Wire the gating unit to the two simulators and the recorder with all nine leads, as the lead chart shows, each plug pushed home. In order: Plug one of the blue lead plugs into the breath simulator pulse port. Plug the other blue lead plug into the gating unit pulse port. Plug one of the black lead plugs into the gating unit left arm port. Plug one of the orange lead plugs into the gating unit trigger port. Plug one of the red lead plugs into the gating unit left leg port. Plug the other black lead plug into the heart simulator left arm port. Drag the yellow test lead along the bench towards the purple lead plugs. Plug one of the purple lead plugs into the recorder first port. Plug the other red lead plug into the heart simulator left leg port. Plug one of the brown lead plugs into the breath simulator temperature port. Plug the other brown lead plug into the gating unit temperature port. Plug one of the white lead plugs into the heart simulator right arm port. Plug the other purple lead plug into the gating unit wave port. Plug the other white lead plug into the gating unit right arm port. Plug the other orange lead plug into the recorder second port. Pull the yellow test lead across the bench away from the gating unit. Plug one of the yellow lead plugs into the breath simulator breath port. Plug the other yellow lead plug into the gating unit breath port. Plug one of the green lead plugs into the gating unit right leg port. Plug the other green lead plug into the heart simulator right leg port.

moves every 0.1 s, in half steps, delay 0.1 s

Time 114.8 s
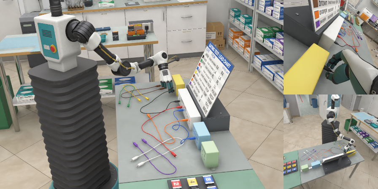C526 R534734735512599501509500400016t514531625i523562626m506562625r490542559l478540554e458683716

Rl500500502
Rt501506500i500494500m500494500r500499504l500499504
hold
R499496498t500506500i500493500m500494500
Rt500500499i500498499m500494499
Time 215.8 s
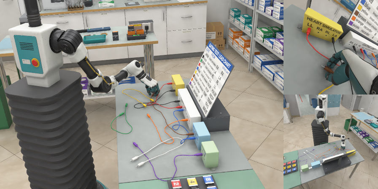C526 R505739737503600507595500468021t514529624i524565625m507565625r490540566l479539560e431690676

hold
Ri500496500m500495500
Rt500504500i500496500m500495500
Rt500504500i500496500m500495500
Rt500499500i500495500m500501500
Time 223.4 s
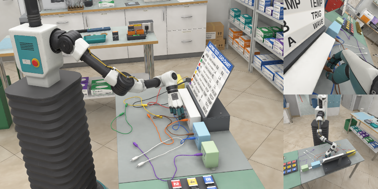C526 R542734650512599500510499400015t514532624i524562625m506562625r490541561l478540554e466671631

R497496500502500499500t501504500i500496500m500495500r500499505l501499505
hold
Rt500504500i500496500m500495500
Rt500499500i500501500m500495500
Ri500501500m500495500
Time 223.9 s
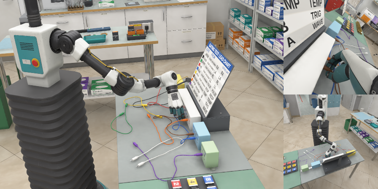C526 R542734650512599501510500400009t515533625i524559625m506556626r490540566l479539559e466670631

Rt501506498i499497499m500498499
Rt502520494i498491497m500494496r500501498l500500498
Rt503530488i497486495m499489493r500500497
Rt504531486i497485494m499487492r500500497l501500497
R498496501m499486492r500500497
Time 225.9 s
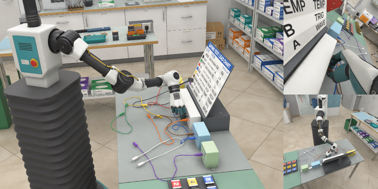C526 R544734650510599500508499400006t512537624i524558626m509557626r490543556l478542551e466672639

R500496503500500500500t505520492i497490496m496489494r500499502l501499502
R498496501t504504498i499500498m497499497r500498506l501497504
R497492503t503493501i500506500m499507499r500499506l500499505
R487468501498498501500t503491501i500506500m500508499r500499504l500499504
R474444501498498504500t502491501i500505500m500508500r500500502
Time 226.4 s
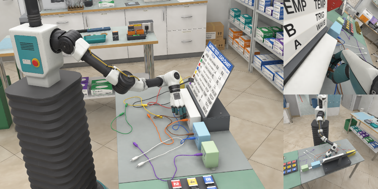C526 R544732650510600500508499400016t515532624i524564625m507563625r490541562l478540556e467670635

R462442502501500513500t500496500i500501500m500503500r500500502l500500502
R457456503500500518500t500499500r500500502l500500502
R471474504500500516500t500501500m500499500r500500502
hold
Rr500499501l501500501
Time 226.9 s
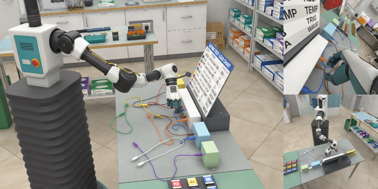C526 R537724651500600500508500400022t515528624i524565625m506565625r490541565l478540558e470664627

R497498500r500499501
Rl501499501
B500500497
B501500488
B501501475
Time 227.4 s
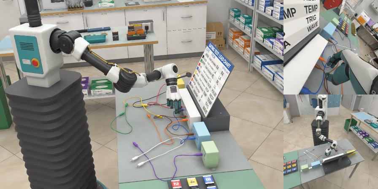C526 R536724648500600500507500400021t515529624i524565625m506565625r490540566l479539560e469664626

R497496500 B502502462
B502502451
B503502441
B503502434
B503502428
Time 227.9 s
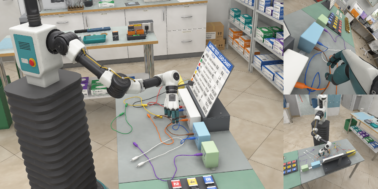C526 R530724616500600500487500401021t515529624i524565625m506565625r490540566l479539560e460664607

B503503425
B504503425
B504503427
B503502431
B502502439
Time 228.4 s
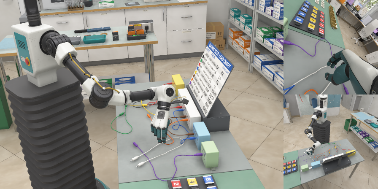C526 R510724574500600500461500408021t515529624i524565625m506565625r490540566l479539560e440664584

B502502447
B502502458
B502501471
B501500484
hold
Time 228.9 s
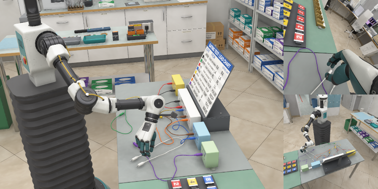C526 R496724555500600500448500415021t515529624i524565625m506565625r490540566l479539560e428664575

hold
hold
hold
R516496521500484500500
R533496541500468500500
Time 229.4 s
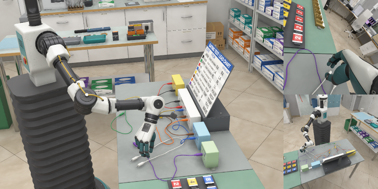C526 R497724556500600500451500413021t515529624i524565625m506565625r490540566l479539560e429665576

R542496551499450498500
R541496547499438498500
R533498538499432498500
R526498533500432497500
R522498528500432497500
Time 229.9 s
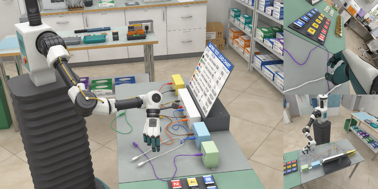C526 R507724566500600500500500400021t515529624i524565625m506565625r490540566l479539560e426669578

R522496528500432497500
R522496528500432497500
R526496530502432499500
R529496530502432499500
R532496531502432499500
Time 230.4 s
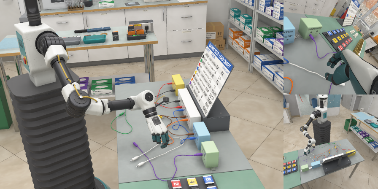C526 R513724573501600501556500417021t515529624i524565625m506565625r490540566l479539560e421663570

R532498533502430499500
R535498534503432497500
R533498532503432497500
R531498529502432499500
R526496527502432499500
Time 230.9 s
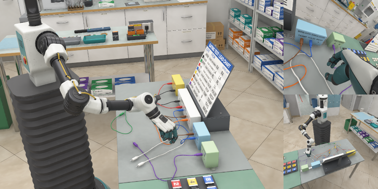C526 R521724581501600502593500463021t515529624i524565625m506565625r490540566l479539560e421658566

R524496524503432500500
R517496520503434500500
R514496517502436499500
R507496515502438499500
R502496511502440499500
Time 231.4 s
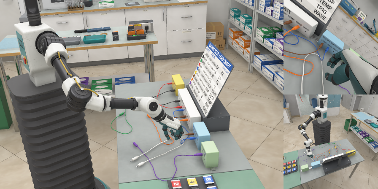C526 R526725586499600504598500519021t515529624i524565625m506565625r490540566l479539560e425654566

R495496510502440499500
R490498506501438502500
R487496506501446502500
R490496506502468499500
R493496504500488500500
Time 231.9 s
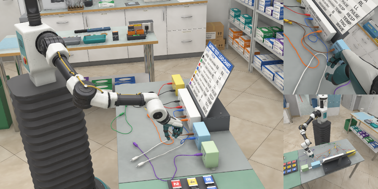C526 R524725587497600504580500560021t515529624i524565625m506565625r490540566l479539560e431652568

hold
hold
hold
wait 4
R486498499500474500500
R475498495500446500500
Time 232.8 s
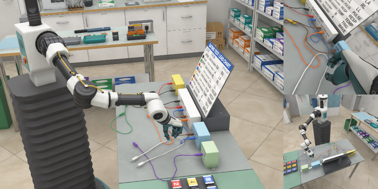C526 R524725587497600504579500561021t515529624i524565625m506565625r490540566l479539560e431653569

R466496495501432502500
R461496494501430502500
R455498491501430502500
R450498488501430502500
R446498486500430503500
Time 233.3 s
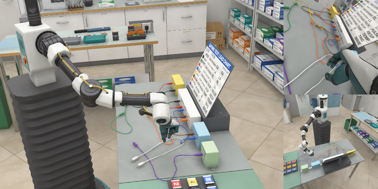C526 R516725584495600502533500594021t515529624i524565625m506565625r490540566l479539560e439655577

R442498485500430503500
R443498486500432503500
R444498488498432501500
R442498492497430503500
R438500496497432503500
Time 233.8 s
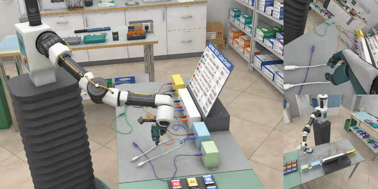C526 R503726580494600499475499597021t515529624i524565625m506565625r490540566l479539560e444656584

R429502495497440503500
R420502490498450501500
R425502481498464501500
R442504463
R466504461
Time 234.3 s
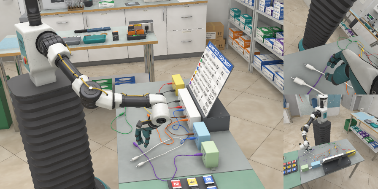C526 R487728577494600495436501577021t515529624i524565625m506565625r490540566l479539560e433655572

R486500478501500502500
hold
hold
hold
hold
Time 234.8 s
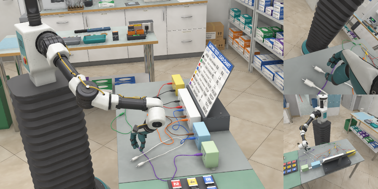C526 R484728572494600495435499576021t515529624i524565625m506565625r490540566l479539560e433654571

R496496501
R489500496
R474506485
R469516479
R471528482
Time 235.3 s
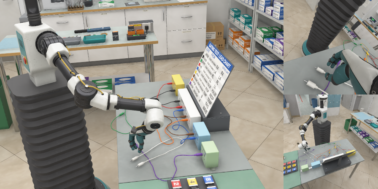C526 R481730570494600495435500576021t515529624i524565625m506565625r490540566l479539560e431652569

R481534490
R490532498
R496526501
R495520504
R497512503
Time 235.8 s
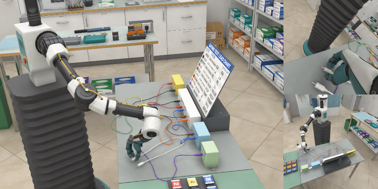C526 R479739568493600496435499576021t515529624i524565625m506565625r490540566l479539560e431659572

hold
hold
hold
Rt500505500i500495500m500496501
R498498504
Ri500494500m500496500
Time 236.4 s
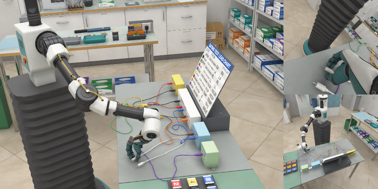C526 R479739568494600496435499576017t515531624i524562626m506563625r490540566l479539560e431659573

Rt500504500i500494500m500495500
Rt500504500i500494500m500495500
Rt500499500i499500500
Rt500506498i499496498m500499499
Rt501515495i498492497m499496498r500500498l500500498
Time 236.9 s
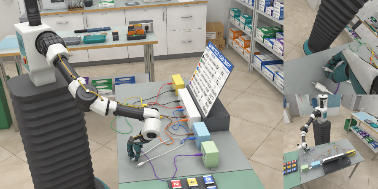C526 R479739568494600495435499576010t515532625i524558626m507558625r490540566l479539560e431660574

Rt502523491i498489496m499493496r500500497l500500497
Rt502523491i498488496m499491496r500500497l501500497
Rr500500497l501501497
Ri497488495r500500497
Rr500500497l500500498
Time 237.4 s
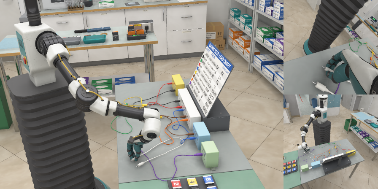C526 R479739568493600495435499576007t515535624i525557626m506558624r490540562l479539556e431660574

Rr500500497l500500498
hold
Rr500501498l500501498
R502490506
R511478512500504500500
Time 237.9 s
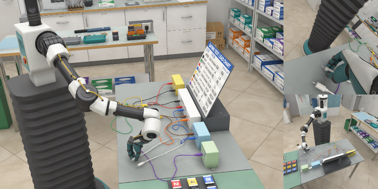C526 R479739568493600495435499576007t515535624i523557625m506558625r490541558l479540552e431659574

R526464520499506498500r499501499l500501499
R543454531499510498500
R561454545500518500500
R578462559500532500500r500501499l500501499
R579476566500544500500
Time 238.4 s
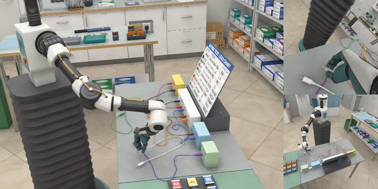C526 R492731576493600496447500585007t514535624i523557625m506558625r490542557l478542551e439659580

R571486566500556497500
R560490559500564497500
R550486554500566497500
R545482551500568497500
R541482550500568497500
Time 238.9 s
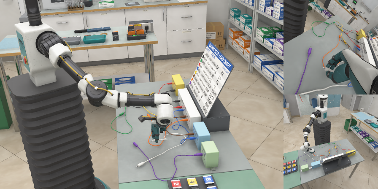C526 R508728591493600500497500600007t514535624i523557625m506558625r490542556l478542551e440659581

R539482548500568497500
R535484546499568496500
R525484541499568496500
R516488539499568496500
R508488533500564497500
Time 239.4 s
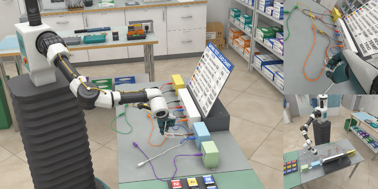C526 R516725602495600502553501585007t514535624i523557625m506558625r490542556l478542551e431656571

R498490528500560497500
R494490524500556497500
R489492520500556497500
R486492517499554498500
R482492519499556498500
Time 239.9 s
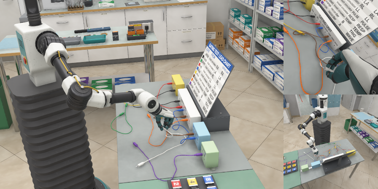C526 R515723607498600503587500550007t514535624i523557625m506558625r490542556l478542551e424652564

R480492517499558498500
R476492515499562498500
R476492513499566498500
R475492514499568498500
R473492515497568500500
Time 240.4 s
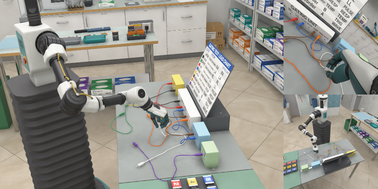C526 R510722610501600503600500498007t514535624i523557625m506558625r490542556l478542551e416663567

R472494514498566501500
R471496515498568501500
R474496512498556501500
R482496510498532501500
hold
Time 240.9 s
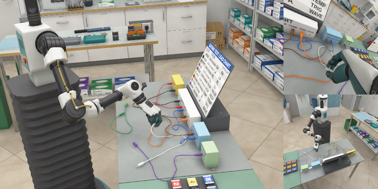C526 R504721613501600502588500452007t514535624i523557625m506558625r490542556l478542551e411681583

hold
hold
hold
R500498503498500501500
R490498504498510501500
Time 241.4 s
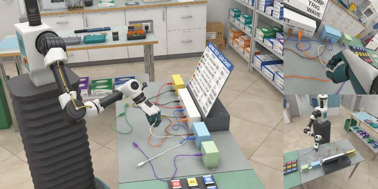C526 R504721613501600501587500451007t514535624i523557625m506558625r490542556l478542551e412682583

R473496505498534501500
R456496504498548501500
R446496502498544501500
R453496498498530501500t504521492m500490495r500501499
R473496497
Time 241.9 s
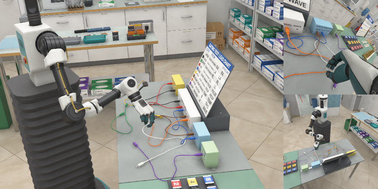C526 R494721613500600500569500428007t514535624i523557625m506558625r490542556l478542551e407688591

R492498499500504500500
R498498501
hold
hold
hold
R500498503
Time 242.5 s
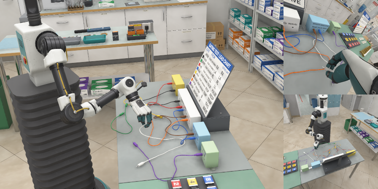C526 R493721612500600500568500426007t515535624i523557625m507558624r490543555l478542551e407688591

hold
R501498504
hold
R500498503
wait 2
B504503504
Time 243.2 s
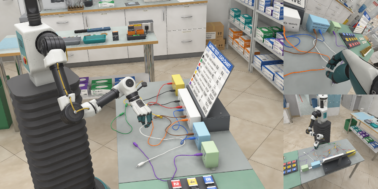C526 R493721613500600500568500426007t515535624i523557625m507558624r490543555l478542551e407688591

B512509512
B521517522
B528523530
B535529538
B541534544
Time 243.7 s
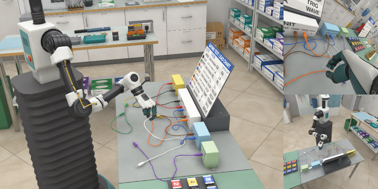C526 R502721639500600501574500433007t515535624i523557625m507558624r490543555l478542551e418689612

B545538548
B547540551
B546539551
B544538549
B541535546
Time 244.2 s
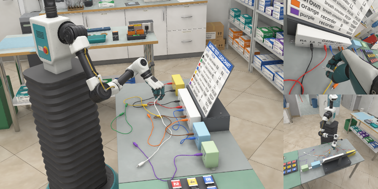C526 R514721698500600500585500448007t515535624i523557625m507558624r490543555l478542551e437688653

B537531540
B531525533
B523519525
B515512516
B506504506
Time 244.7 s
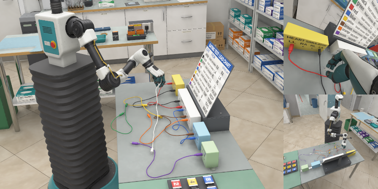C526 R515721734500600500591500458007t515535624i523557625m507558624r490543555l478542551e444687680

hold
hold
hold
hold
hold
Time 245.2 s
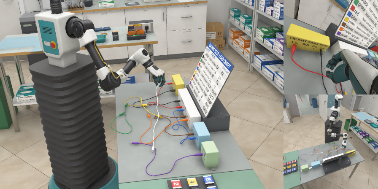C526 R515721733500600501591500458007t515535624i523557625m507558624r490543555l478542551e444688681

hold
hold
hold
hold
hold
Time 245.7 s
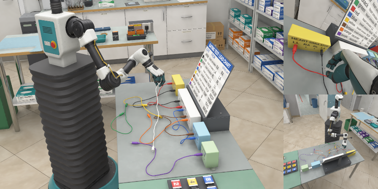C526 R516721733500600500591500458007t515535624i523557625m507558624r490543555l478542551e444688681

hold
R512498514500512500500
R525502526502528499500
R533504535503544497500i498489496
R532506536503554497500
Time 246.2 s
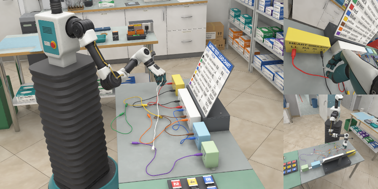C526 R520722737501600502582500443007t515535624i523557625m507558624r490543555l478542551e445691693

R527508534502560496500
R522510534502564496500
R513512536502564496500
R507512539502564496500
R504516541502562496500
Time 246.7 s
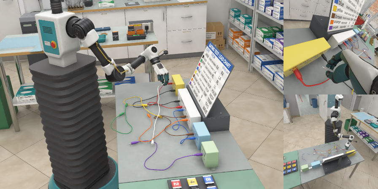C526 R525725746505600502541500409007t515535624i524557626m507558624r490543555l478542551e450690719

R506520543500558494500
R510528536502542496500
R512530526500526497500
R508520512502512499500
R501506504
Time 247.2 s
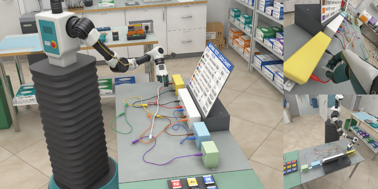C526 R528732754508600500510500400007t515535624i524557626m507558624r490543555l478542551e454683734

hold
hold
hold
hold
hold
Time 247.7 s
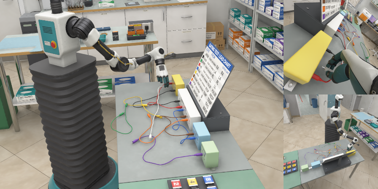C526 R528733754508600501509500400007t515535624i524557626m507558624r490543555l478542551e454683734

hold
hold
hold
R499496498500502500500
R502496499499504498500
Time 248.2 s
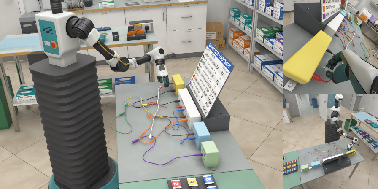C526 R528733754508600501509500400007t515535624i524557626m507558624r490543555l478542551e455683734

R506498498500506497500
R507498499500506497500
R510496499
R511496501
R511496501
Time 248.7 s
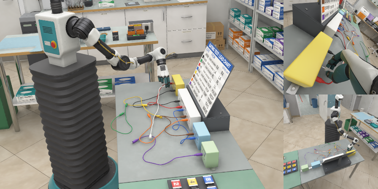C526 R531733754509600500506500400007t515535624i524557626m507558624r490543555l478542551e457681736

R510496502
R508496501
R508496501
R510494502
R510494502
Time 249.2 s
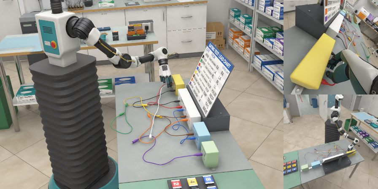C526 R534733754509600500506500400007t515535624i524557626m507558624r490543555l478542551e459679738

R507494502
R508494503
R510496502
R510496502
R505496503
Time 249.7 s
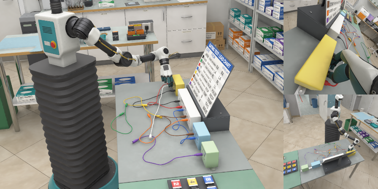C526 R535733754509600500506500400007t514535624i524557626m507558624r490543555l478542551e460677739

hold
R503494503
hold
hold
R501496502t502511497i499494498m499495498
